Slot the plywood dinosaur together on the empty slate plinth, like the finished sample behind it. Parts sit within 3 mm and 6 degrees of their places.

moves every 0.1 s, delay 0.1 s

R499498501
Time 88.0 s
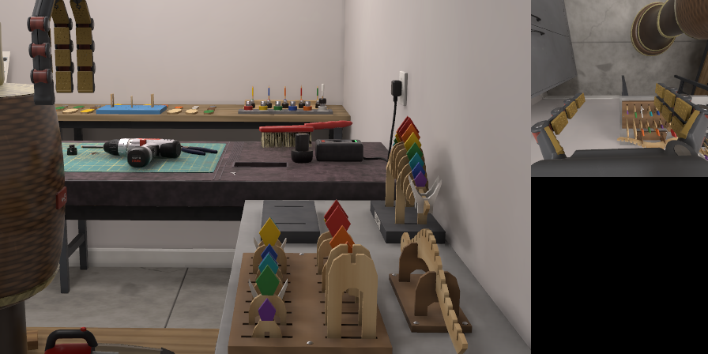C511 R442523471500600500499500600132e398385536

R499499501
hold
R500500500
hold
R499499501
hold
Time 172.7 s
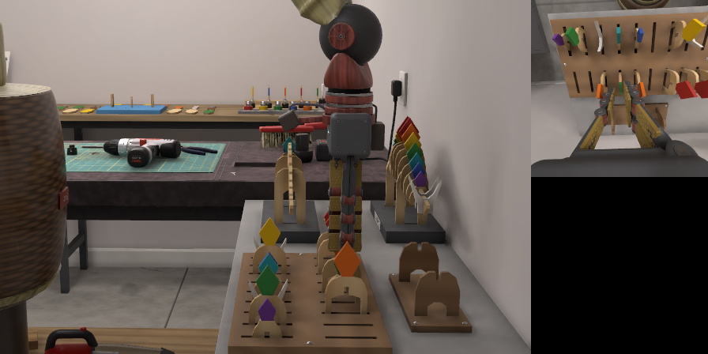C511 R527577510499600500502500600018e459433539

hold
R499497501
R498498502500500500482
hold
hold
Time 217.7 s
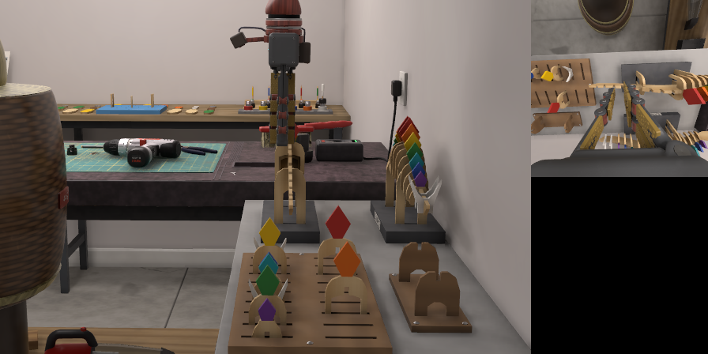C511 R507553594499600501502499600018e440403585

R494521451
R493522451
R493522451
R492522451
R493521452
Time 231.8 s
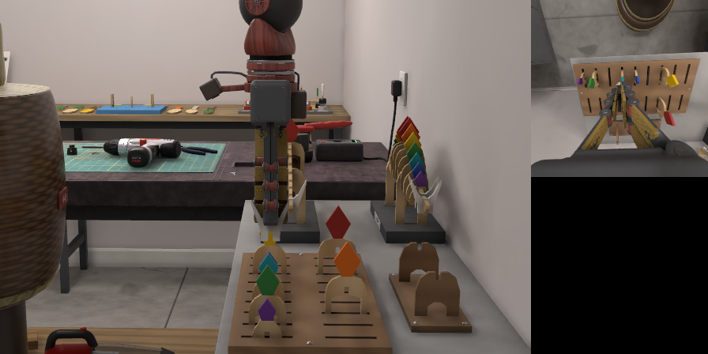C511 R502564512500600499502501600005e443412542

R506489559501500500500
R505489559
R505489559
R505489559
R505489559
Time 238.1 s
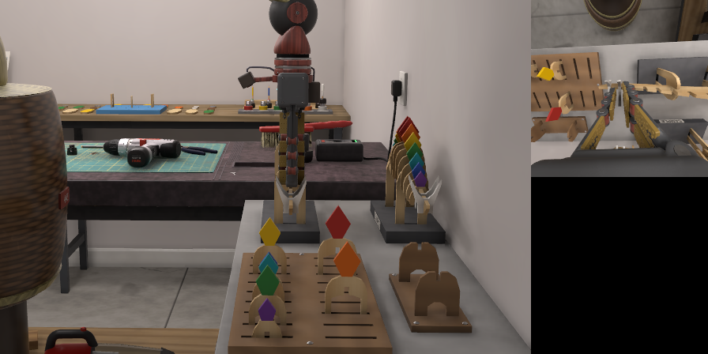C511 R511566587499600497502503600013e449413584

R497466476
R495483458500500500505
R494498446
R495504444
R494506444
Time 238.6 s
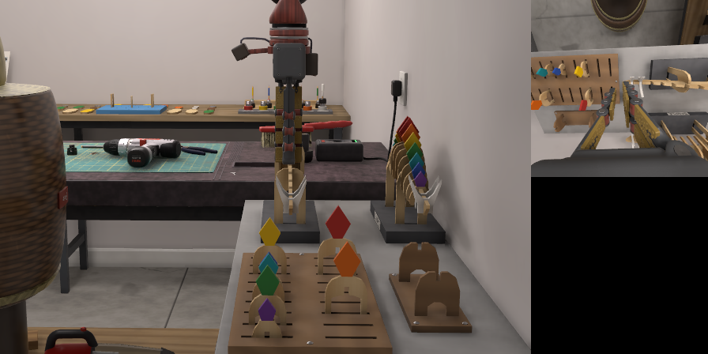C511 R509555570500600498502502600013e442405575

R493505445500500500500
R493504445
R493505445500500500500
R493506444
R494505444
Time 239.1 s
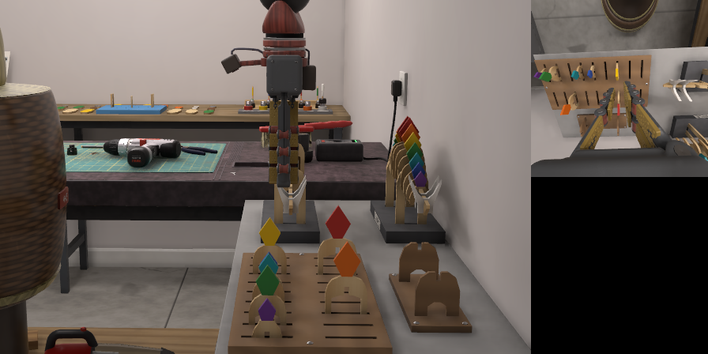C511 R506559539499600500502500600018e443408557

R494505445
R494505446
R493505446500500500500
R494505446
R493505446
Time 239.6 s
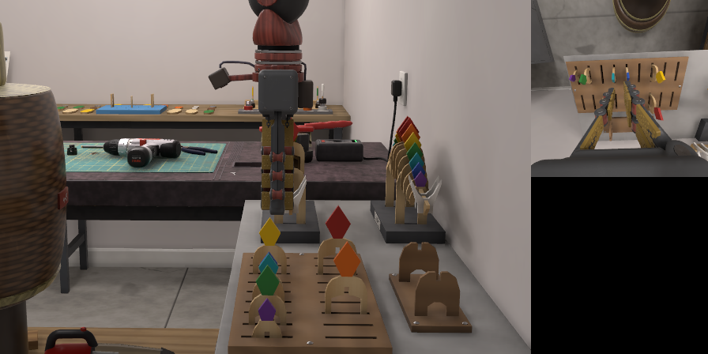C511 R503563510499600501502499600018e442413540

R493505446
R494505446
R495508449
R495519460
R496529472
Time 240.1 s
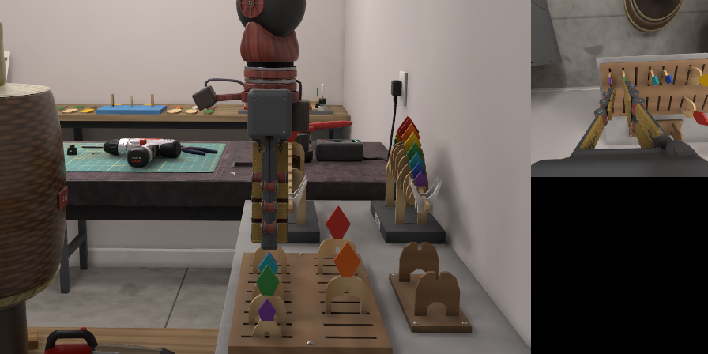C511 R501567485499600501502499600018e442419528

R497530487
R499522497
R500511503
R499502503
R499498501500500499500
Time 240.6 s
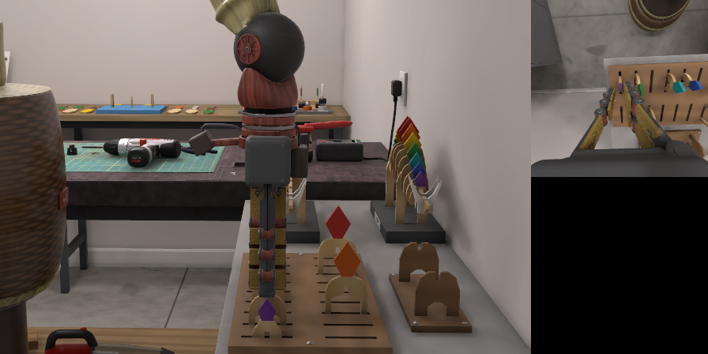C511 R500579480499600500502500600018e445429521

hold
hold
hold
R499498502
R499498503
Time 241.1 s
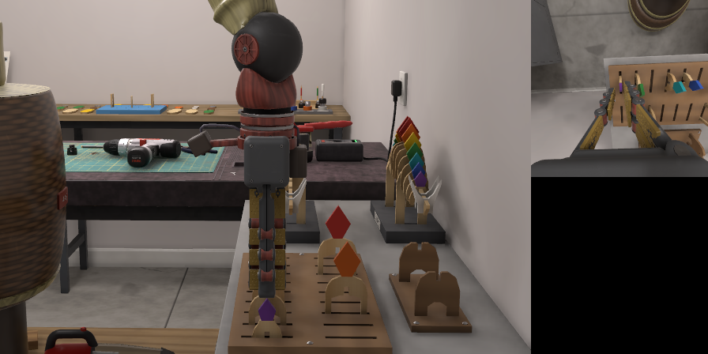C511 R500579479500600501502500600018e445430521

R499498504
hold
R498498502
hold
hold
R499504501
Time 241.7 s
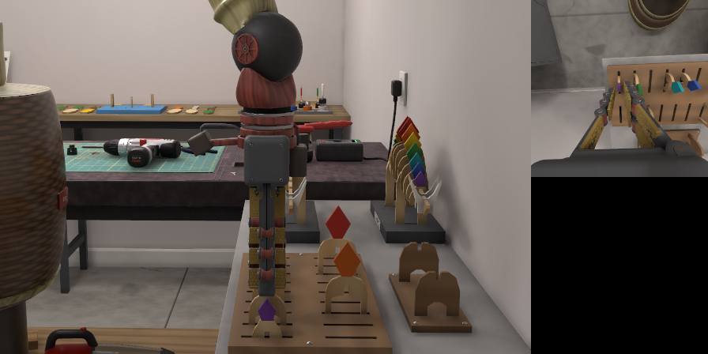C511 R500579480500600500502500600018e445429521

R499511501
R499517502
R500516501
R499509501
R499502501
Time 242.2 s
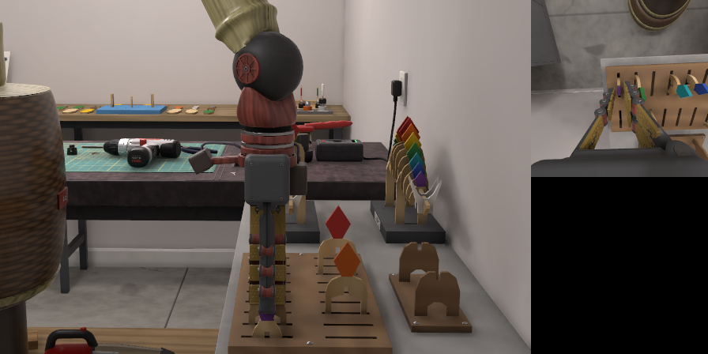C511 R500585480500600501502499600018e447434520

hold
R498498501500500500482
hold
hold
hold
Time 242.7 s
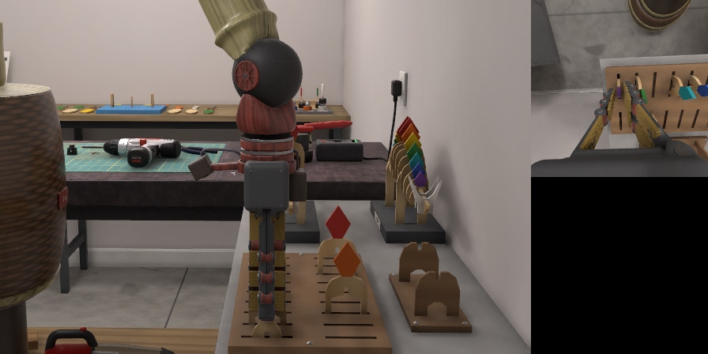C511 R500586480500600501502499600018e447435520

hold
hold
hold
hold
R499496501
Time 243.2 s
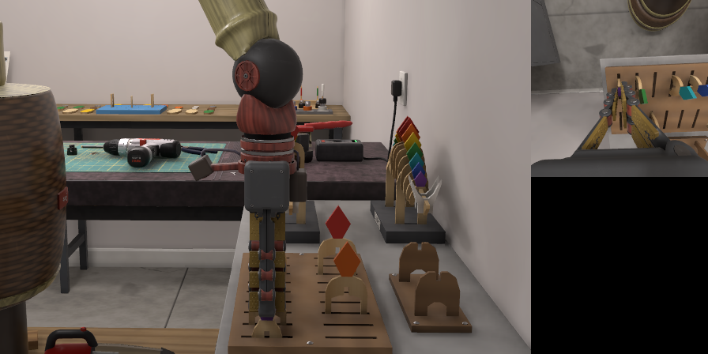C511 R500586480500600501502499600005e447435520

R499488501
R499476501
R499461501
R499451503
R500447511
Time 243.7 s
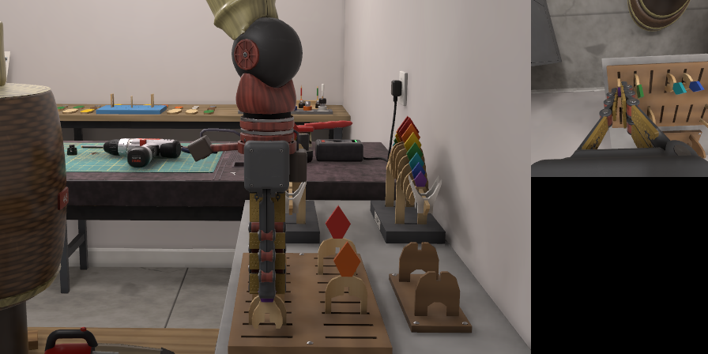C511 R500575480500600500502500600005e443425523

R501450521
R503463536
R504476549
R504487556
R505491557
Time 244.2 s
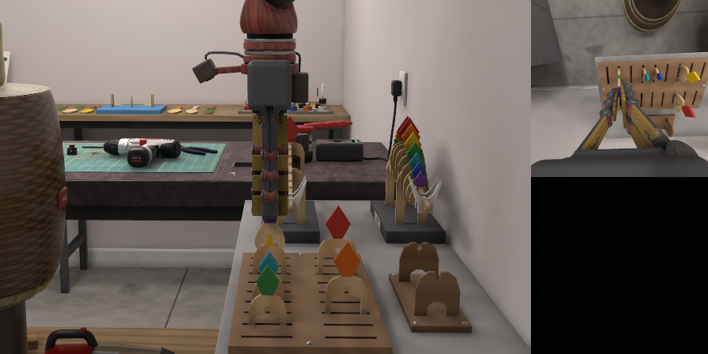C511 R501557494500600500502500600005e439413533

R504493557
R504493557
R504493557
R503493557
R504493557
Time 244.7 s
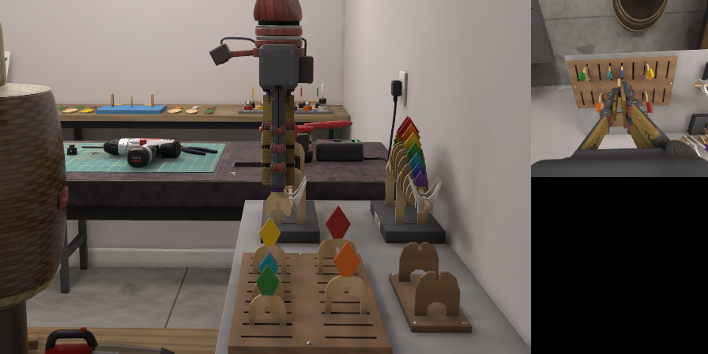C511 R504554523500600500502500600005e439406549

R504493557
R504493558
R504493557
R504493557
R505492556
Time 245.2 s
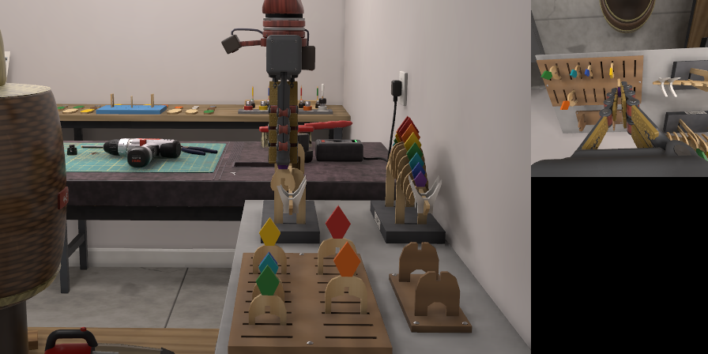C511 R507551555499600499502501600005e439402568

R505493556
R505493556
R504494556
R504496554
R503511543
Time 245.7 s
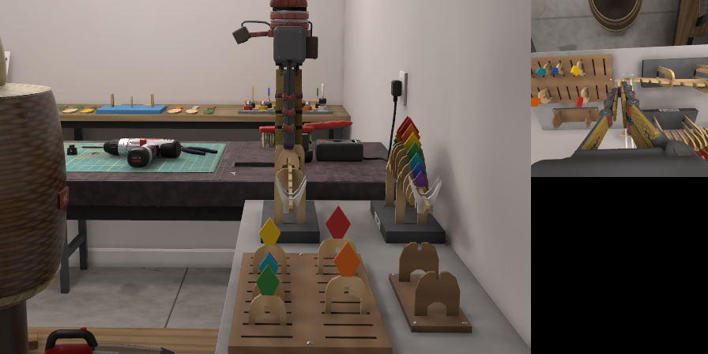C511 R510548582500600499502501600005e439401579

R502525530
R500530514
R501523503
R499512498
R498503498
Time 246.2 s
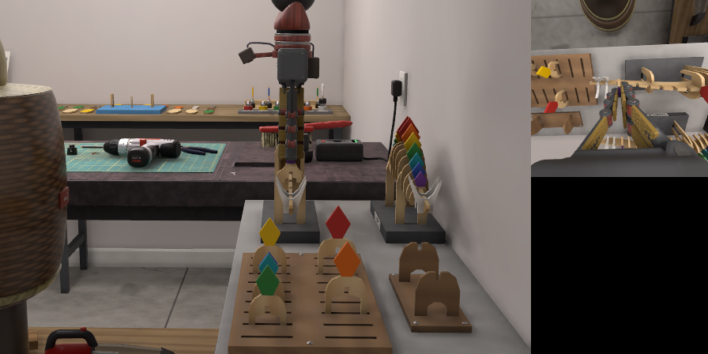C511 R511558596499600500502500600005e445408587

hold
hold
hold
hold
R499499497
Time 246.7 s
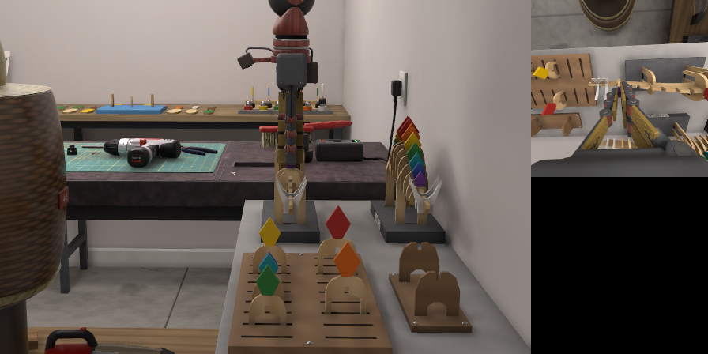C511 R511560596500600500502500600005e445409587

R499499496
R499499496
hold
hold
hold
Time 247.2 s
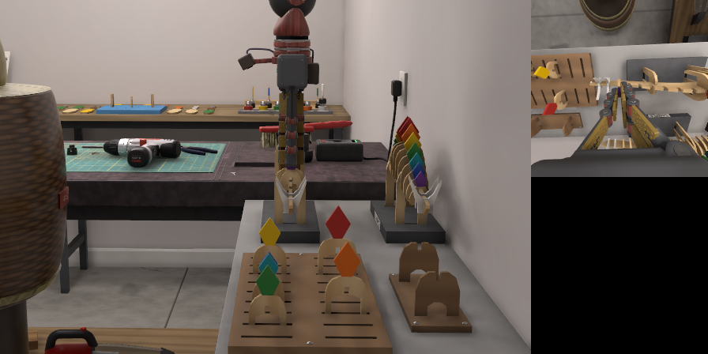C511 R511560595500600500502500600005e445409586

R499500499
R498503499501500500500
R498504499
R499505498
R499504498
R499505499
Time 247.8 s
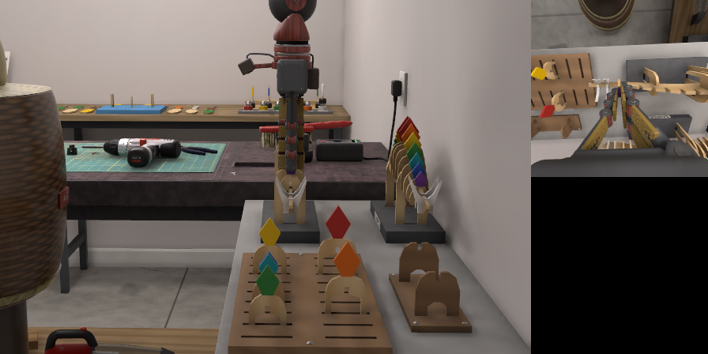C511 R511562595499600501502499600005e446410586

R499504499
R499504499
R499504499
R499504499
hold
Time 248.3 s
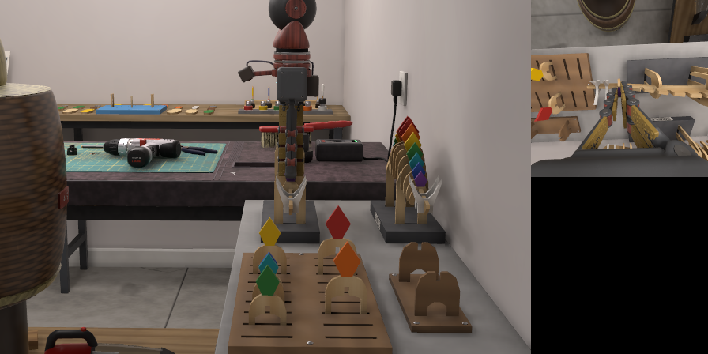C511 R511566595499600501502499600005e448413586

R499500499
hold
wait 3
R498497499
hold
hold
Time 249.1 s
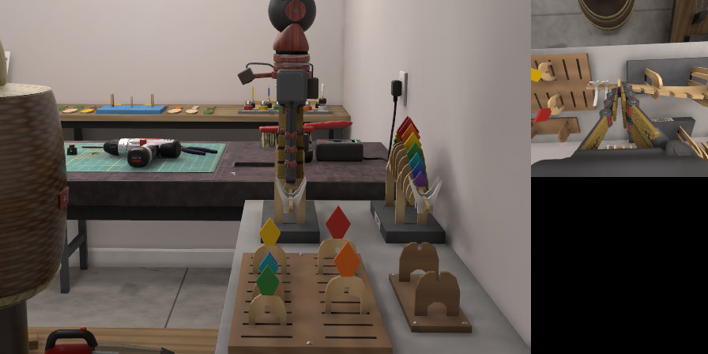C511 R511566595500600501502499600005e448412586

hold
hold
R499501499
R499503499500500500510
R499503499500500500507
hold
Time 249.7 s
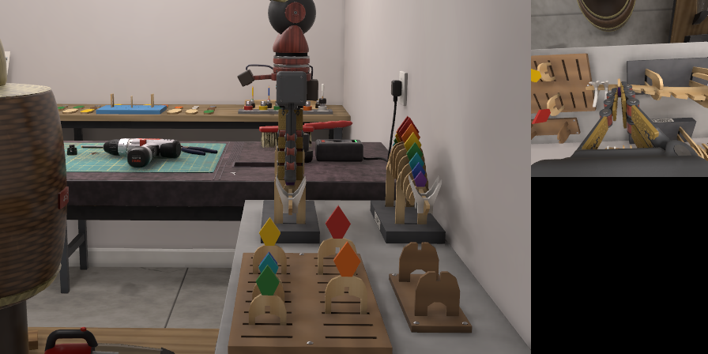C511 R511567595499600501502499600006e449414586

hold
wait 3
R499498499
hold
hold
R499488499
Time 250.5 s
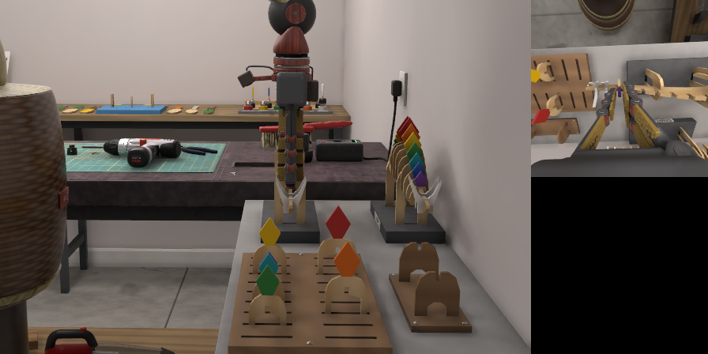C511 R511567595499600501502499600013e449413586

R498478497
R497471487
R495475473500500500505
R494487458
R493500447
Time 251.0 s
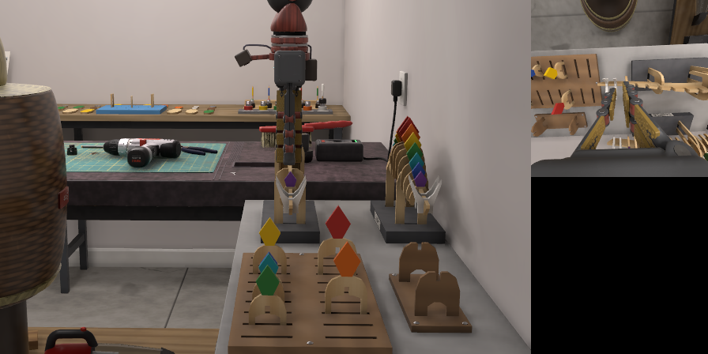C511 R510557588500600501502499600013e444407583

R491508443
R492507443
R491507443
R491506443
R491507443
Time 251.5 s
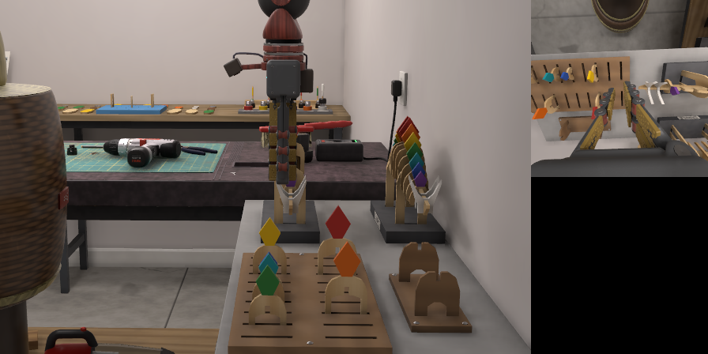C511 R506561559499600502502498600018e443407568

R492507443
R491508444
R491508445
R493514451
R494521460
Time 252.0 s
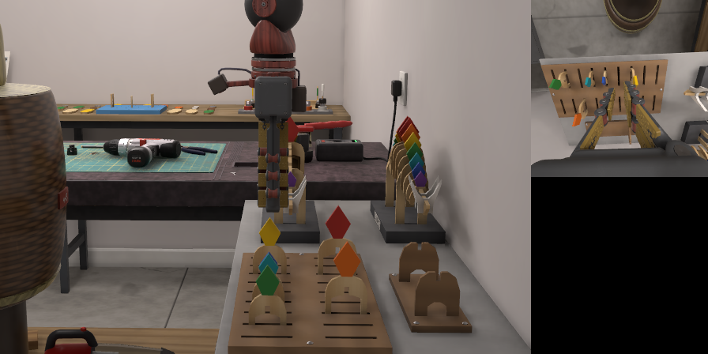C511 R502566530500600502502498600018e443411552

R496524478498500500500
R498522493
R499513502
hold
hold
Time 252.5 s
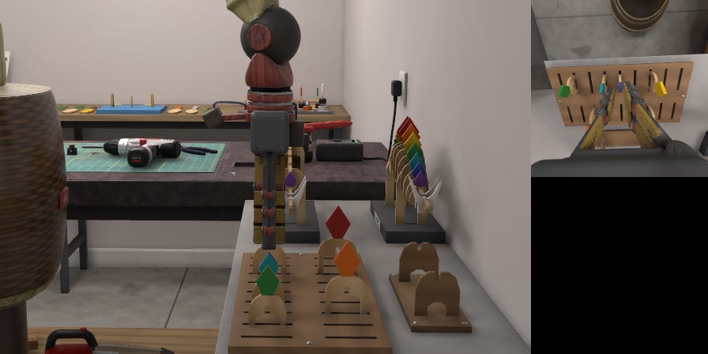C511 R501576522499600501502499600018e447419544

hold
hold
hold
R500499502
R500499503
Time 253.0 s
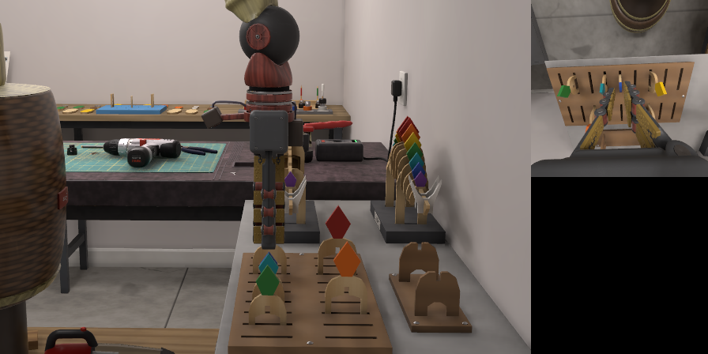C511 R501576521499600500502500600018e447419544

hold
hold
hold
R499504501
R499511501
R499517501
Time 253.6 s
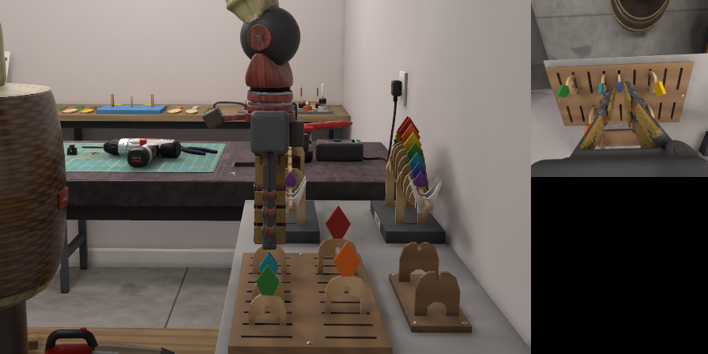C511 R501577522500600500502500600018e448420544

R499517501
R499511501
hold
hold
R497498501500500500482
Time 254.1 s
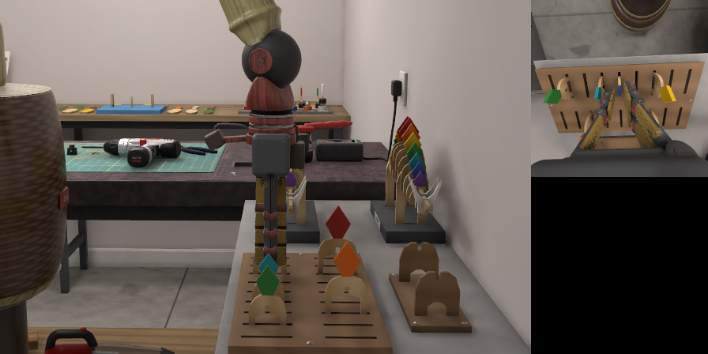C511 R501584522499600500502500600018e450425543

R498498501
hold
hold
hold
hold
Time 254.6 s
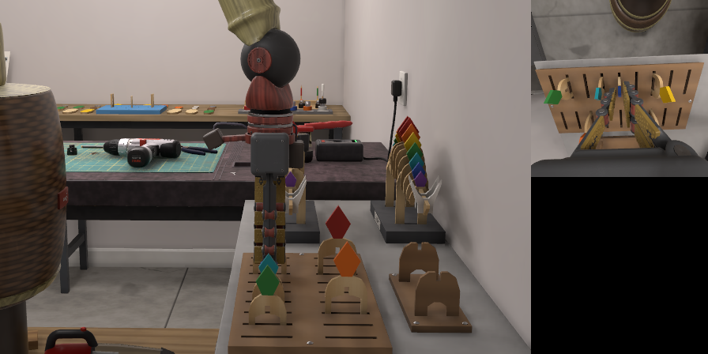C511 R501584522499600500502500600007e450425543

hold
hold
hold
hold
R499497501
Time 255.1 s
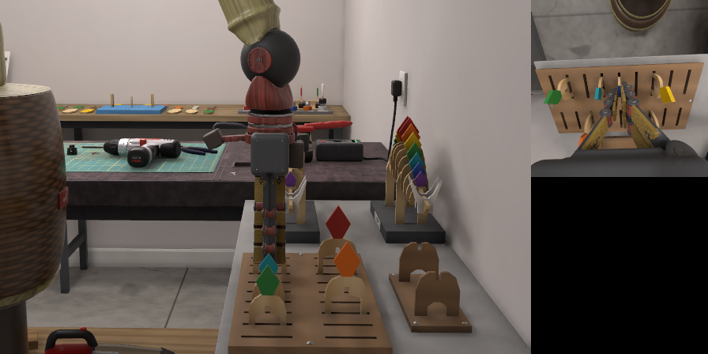C511 R501584522499600500502500600005e450425543

R499488501
R499477501
R500462501
R499452504
R501448514
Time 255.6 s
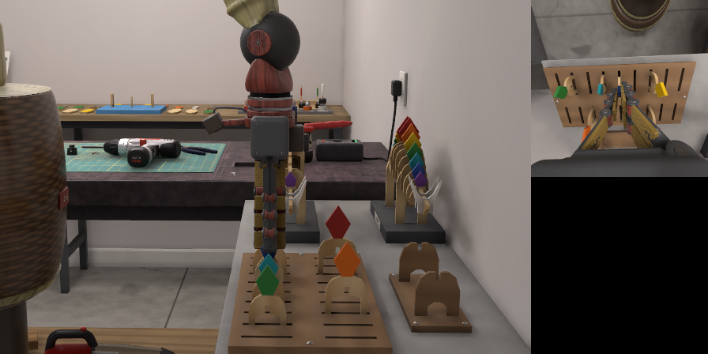C511 R501573522500600500502500600005e444415546

R502452527
R504464541
R506476551
R507484556
R507486556
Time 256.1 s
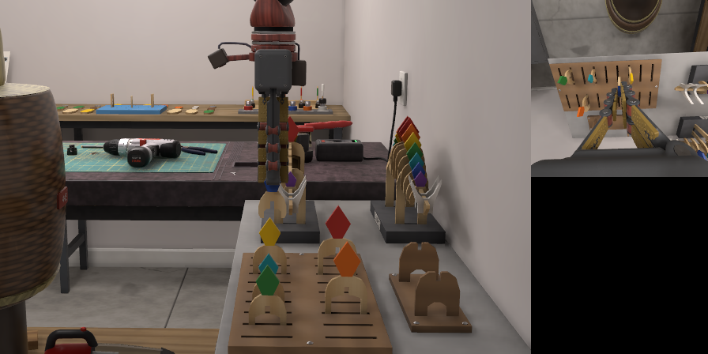C511 R503555537500600500502500600005e439405557

R506486556
R505486556
R505486556
R506486555
R506487555
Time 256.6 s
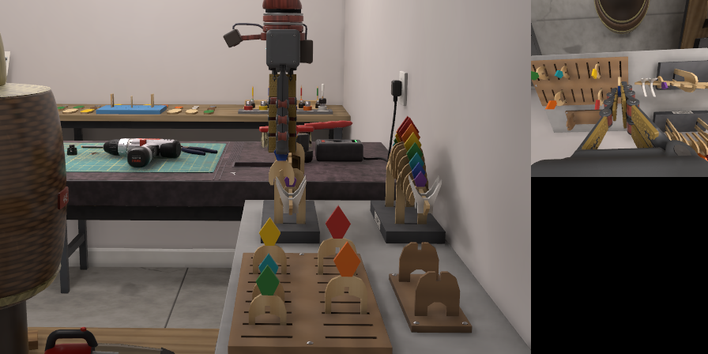C511 R507549566499600499502501600005e437401572

R506487555
R506489556
R506494553
R504513539
R502530524
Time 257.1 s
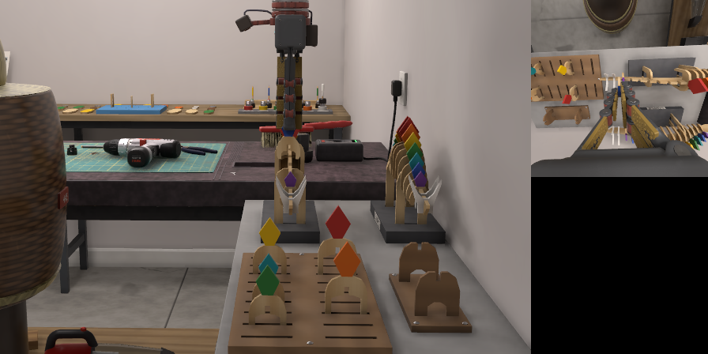C511 R511544597499600499502501600005e438401587

R500535509
R500526501
R499512498
hold
R498498499
